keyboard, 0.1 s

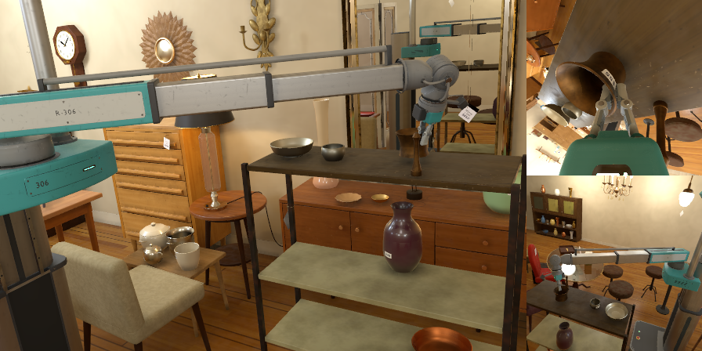R 401 316 1266, -12 93 34, 29 36 -89, 6. Camera 385, -3 29 96, 100 9 0

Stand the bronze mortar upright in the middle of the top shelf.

> a4 w1 x5
